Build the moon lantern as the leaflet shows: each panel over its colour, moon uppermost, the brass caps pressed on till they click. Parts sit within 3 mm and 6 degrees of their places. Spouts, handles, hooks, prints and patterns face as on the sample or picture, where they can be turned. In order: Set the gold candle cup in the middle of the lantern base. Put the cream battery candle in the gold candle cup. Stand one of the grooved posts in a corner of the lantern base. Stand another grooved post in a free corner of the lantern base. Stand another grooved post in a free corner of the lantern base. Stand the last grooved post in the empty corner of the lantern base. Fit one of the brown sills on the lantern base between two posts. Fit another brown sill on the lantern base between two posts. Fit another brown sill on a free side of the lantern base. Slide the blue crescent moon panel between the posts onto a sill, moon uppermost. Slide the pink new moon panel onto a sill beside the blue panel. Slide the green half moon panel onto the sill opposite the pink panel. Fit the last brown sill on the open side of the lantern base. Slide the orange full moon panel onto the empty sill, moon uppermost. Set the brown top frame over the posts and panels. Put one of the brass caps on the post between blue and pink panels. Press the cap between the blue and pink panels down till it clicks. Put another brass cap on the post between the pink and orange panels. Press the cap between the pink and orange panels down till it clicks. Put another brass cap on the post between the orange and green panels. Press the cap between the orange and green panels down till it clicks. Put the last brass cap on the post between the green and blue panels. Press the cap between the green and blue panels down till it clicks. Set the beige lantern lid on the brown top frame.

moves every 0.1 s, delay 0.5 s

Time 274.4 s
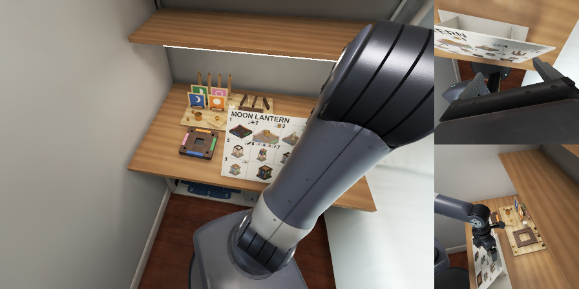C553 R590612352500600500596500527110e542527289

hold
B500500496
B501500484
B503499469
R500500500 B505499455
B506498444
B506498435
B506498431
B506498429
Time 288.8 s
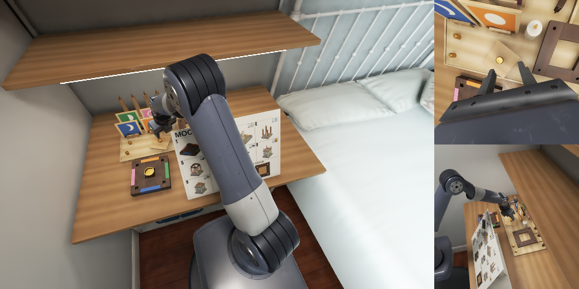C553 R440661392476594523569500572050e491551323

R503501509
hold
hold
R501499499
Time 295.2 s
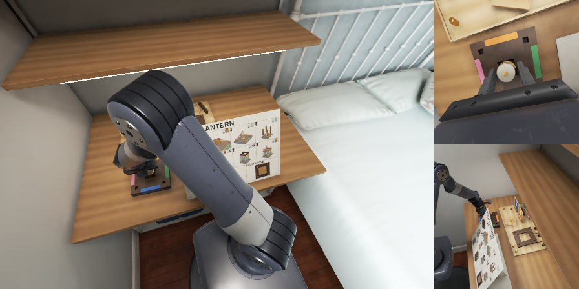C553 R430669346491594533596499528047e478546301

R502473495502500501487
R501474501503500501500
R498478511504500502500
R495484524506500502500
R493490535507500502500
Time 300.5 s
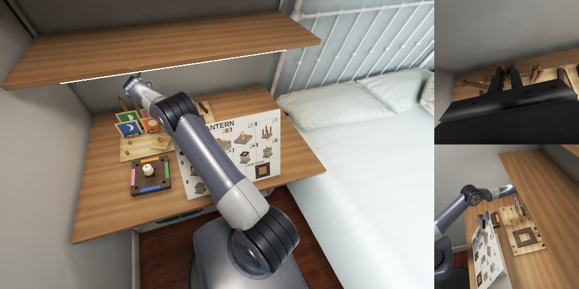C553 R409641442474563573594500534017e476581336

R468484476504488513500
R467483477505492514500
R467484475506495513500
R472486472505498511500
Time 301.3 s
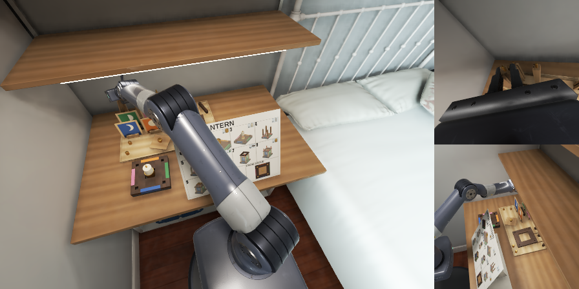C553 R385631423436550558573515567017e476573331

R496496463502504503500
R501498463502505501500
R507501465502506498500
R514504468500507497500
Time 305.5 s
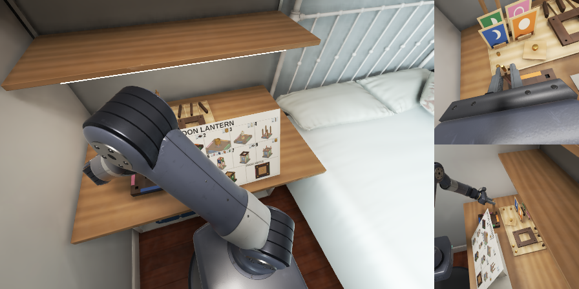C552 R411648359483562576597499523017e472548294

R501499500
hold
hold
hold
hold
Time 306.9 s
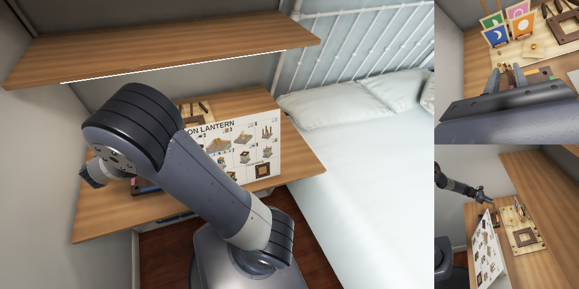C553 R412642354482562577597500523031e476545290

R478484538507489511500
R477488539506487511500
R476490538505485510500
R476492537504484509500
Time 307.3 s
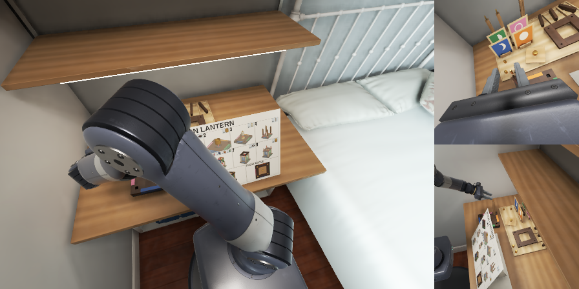C553 R410632356480553582598511516034e479541288

R477493538502484508500
R480497539498485504500
R485502539496486500500
R493507534495490497500
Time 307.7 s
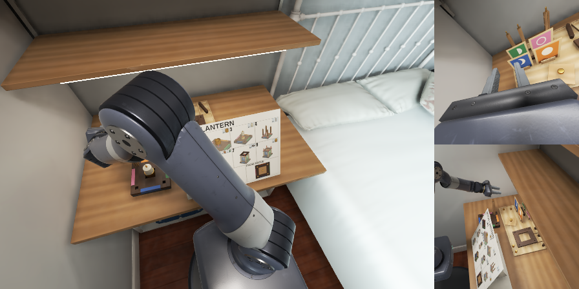C553 R401625372460541582591524533034e479543295

R501510528495494496500
R505510524496496495500
R508510522496497495500
R510510520497499495500
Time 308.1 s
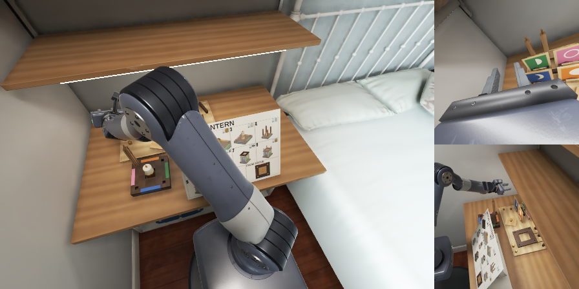C553 R392623387441536572580531551034e479548307

R512509518497500495500
R515509519497501494500
R522512525497503492500
R527515529496505491500
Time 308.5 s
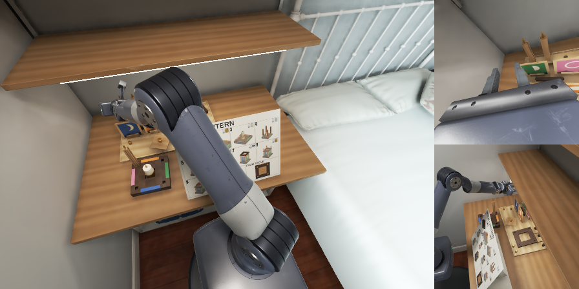C553 R391628402436545562577530557034e480554316

R533516533496507489500
R537516534497509488500
R540515535498511488500
R540513534499511489500
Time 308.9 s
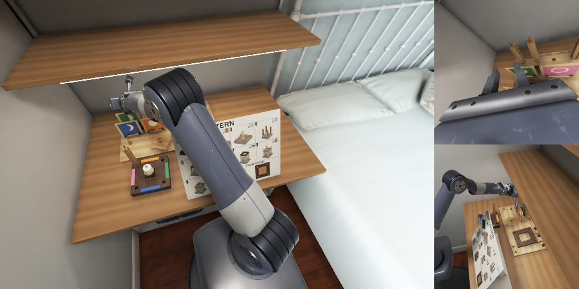C553 R397633411441554560579526555034e481557322

R536509529500511490500
R530506523501510492500
R521504516501507495500
R514502510501505497500
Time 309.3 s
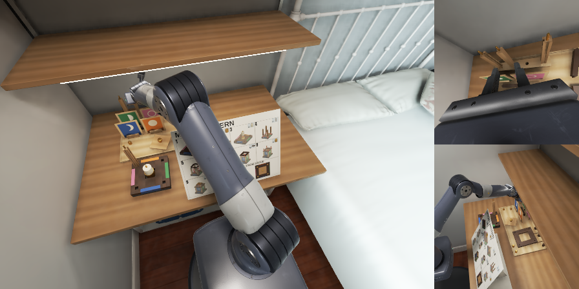C553 R412640425458566562589515544034e483563329

hold
hold
hold
R501499499
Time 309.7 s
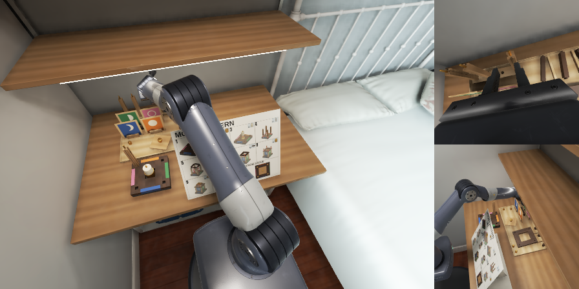C553 R426644437477570567595502530034e484568334

hold
R500503503
R498508508
R496514512
R495516514500499500500
R497514513
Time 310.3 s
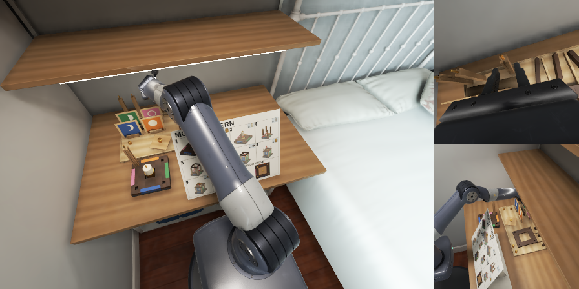C553 R428645439481570568596500527034e484570335

R498510510
R499505505
hold
hold
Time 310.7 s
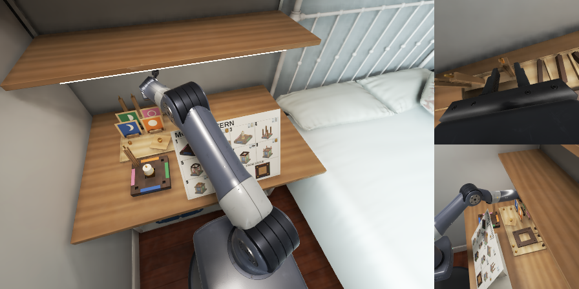C553 R426650443481571568596500527034e482575338

R502498499500500500466
hold
hold
hold
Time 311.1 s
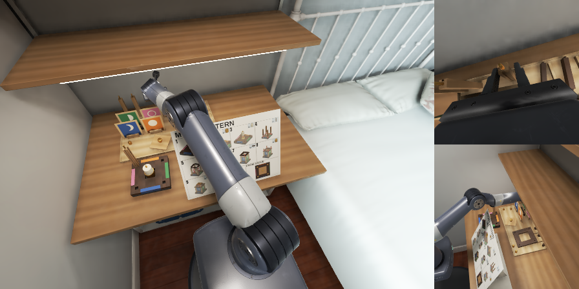C553 R425654447480571568596500528034e481583341

hold
hold
hold
hold
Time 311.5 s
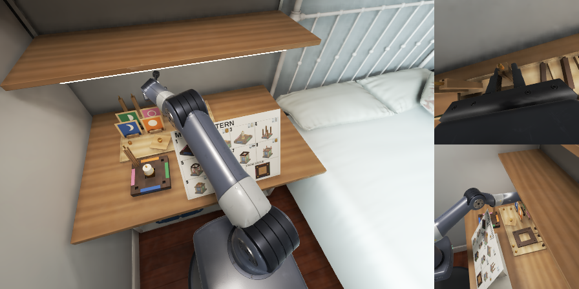C553 R426654447480571568596500528019e481583341

R500491500
R501483500
R503479498500501500500
R506482495501502500500
R512490489501502501500
R518497482501502501500
R523498471501501499500
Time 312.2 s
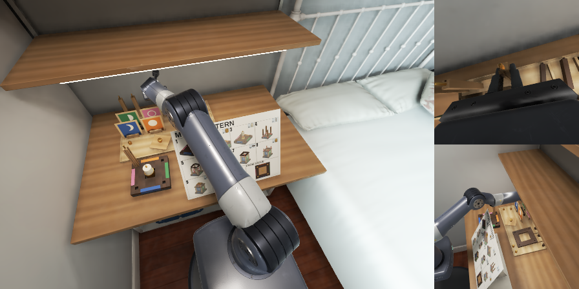C553 R425652447480571568596500528017e481583341

R523498461501500498500
R521497453500497496500
R517497450498495494500
R513497449498496495500
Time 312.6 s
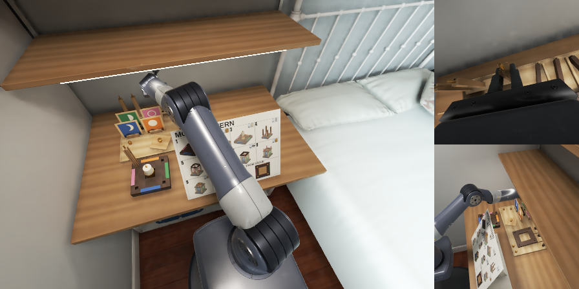C553 R429646444482570569597500525017e483576338

R510498448498497496500
R507499448
R505500448
R503500448499502501500
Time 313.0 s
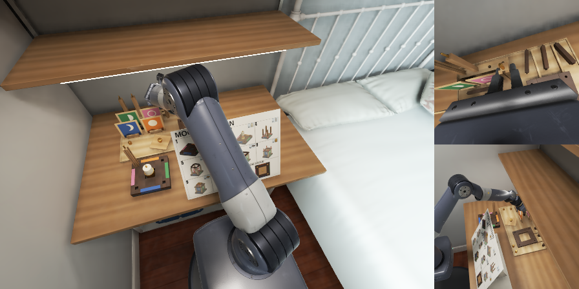C553 R438645426483570570596496528017e488559330

R502499449499503502500
R502499447500503502500
R502499447500502502500
R502500449500502503500
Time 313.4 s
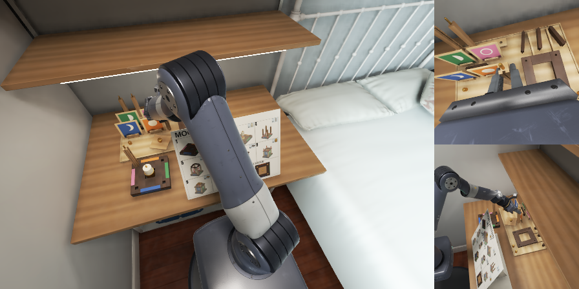C553 R441645403483572568594492532017e491547318

R502500450500503503500
R502500453500503503500
R502499459500502502500
R502499470499502501500
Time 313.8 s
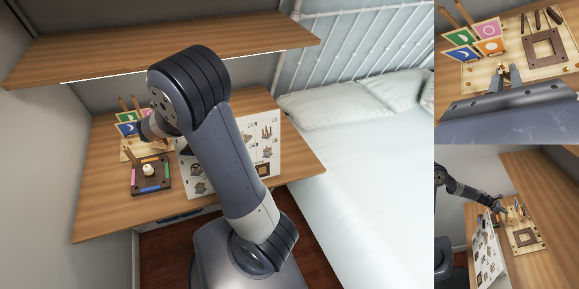C553 R441645381484571568596494528017e492540306

R502500480
R501500490500501501500
hold
R501500500
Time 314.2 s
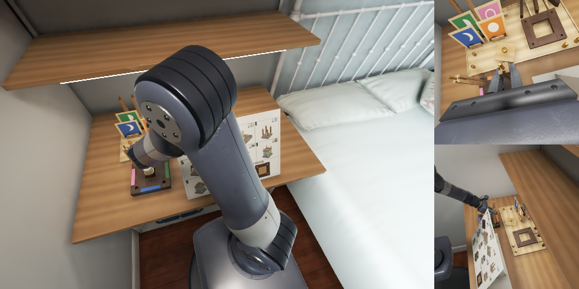C553 R442645360483570569597499525017e493535295

hold
R501500501
R500500507
R498501514
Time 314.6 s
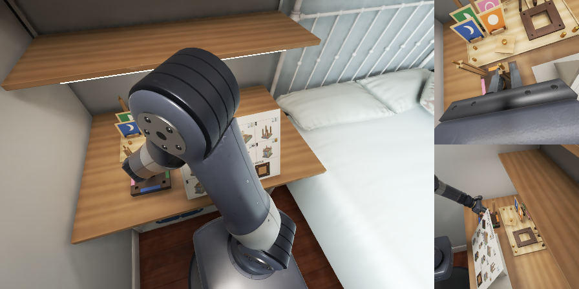C553 R442645352484570569597500523017e493534290

R497503520
R497503522
R497502519
R499501513
R500503508
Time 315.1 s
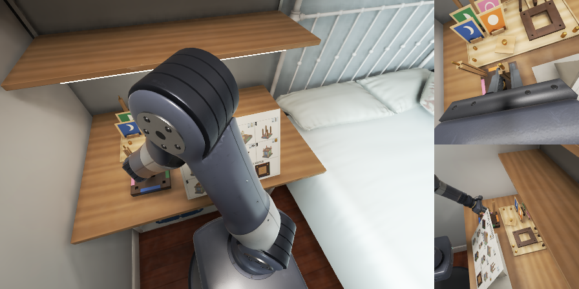C553 R442645353484570569597500523017e493534291

R500505504499500501500
R500505502
R501505500500500500500
R501505500
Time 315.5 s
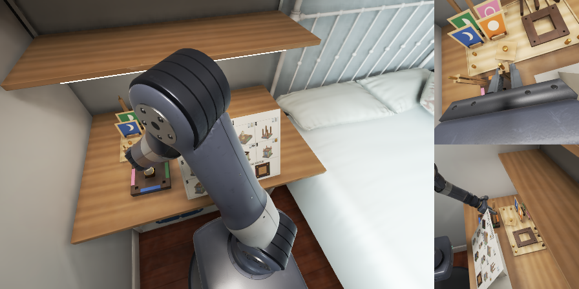C553 R440646362484570569597500523017e491536295

R501505499
R501503500
hold
hold
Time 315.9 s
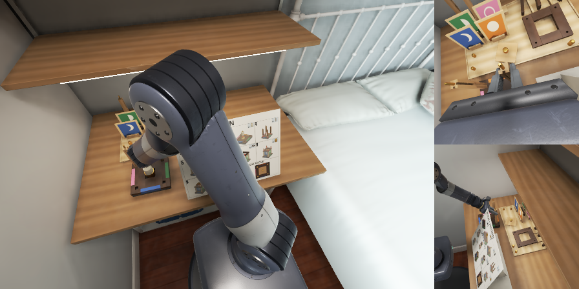C553 R440648365483571568597501523017e489538298

R501505500
R501508501
R501510501
R501511501
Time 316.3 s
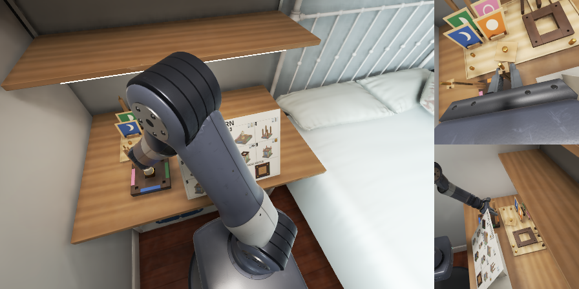C553 R439650365483571569597500523017e488539298

R501509501
R501507501
hold
hold
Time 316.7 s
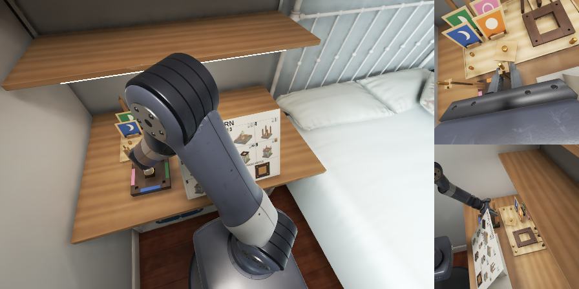C552 R439652365483571569597500523017e487539299

R501504501
R501501500499500500513
R501500500
hold
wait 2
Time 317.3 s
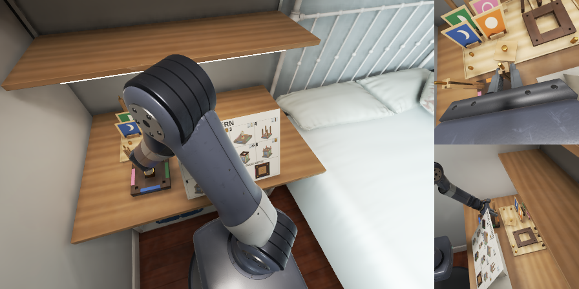C552 R439652365483570569597500523017e486540300

hold
R503492495
R504484490
R505478486501502500500
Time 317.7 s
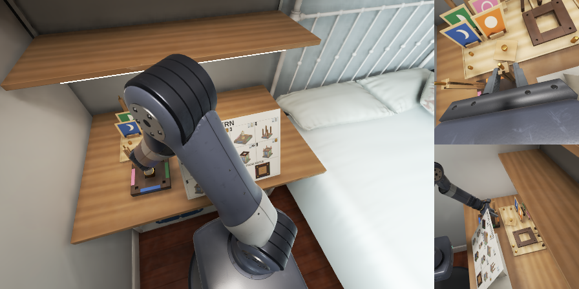C553 R439653365483571569597500523030e487540299

R505474487501504499504
R501471493500507498500
R496471501500510498500
R485477509500509499500
R475484517501506500500
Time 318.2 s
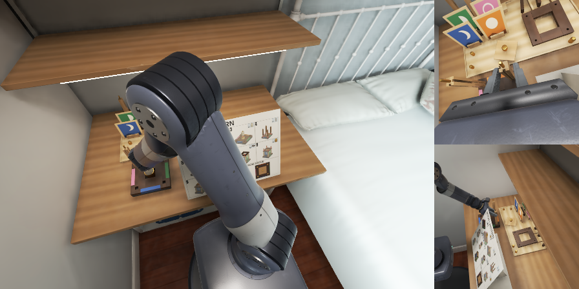C553 R440649362483571569597501523030e489538297

R466493524502502500500
R460499527503499501500
R457502528503498501500
R456503527503497500500
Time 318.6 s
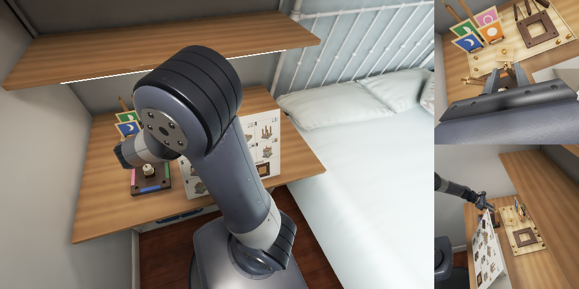C553 R440637359492571570599498513034e494534291

R454504524503496500500
R451505521504495501500
R451505519504495501500
R452505518504495501500
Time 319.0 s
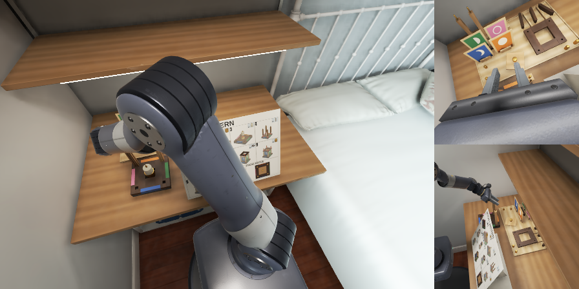C553 R426633369495569572600498509034e485539295

R450506518504494501500
R452507517504494501500
R455507516504495501500
R460506514504495500500
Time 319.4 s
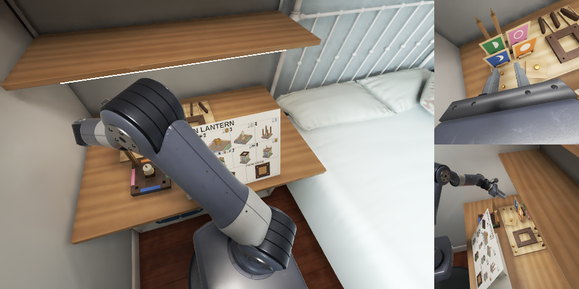C553 R405635380492566575599497513034e472552302

R470504509
R481503505502497501500
R491501502
R498499501
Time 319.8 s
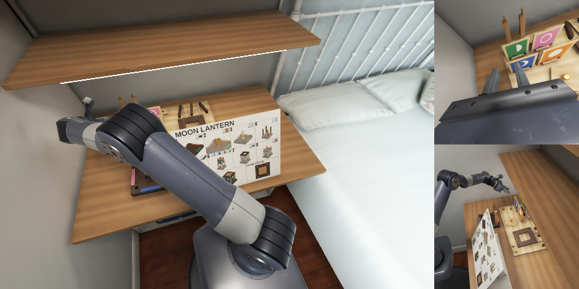C553 R384638388486562577598497521034e460568307

hold
hold
B501500500
B509496500
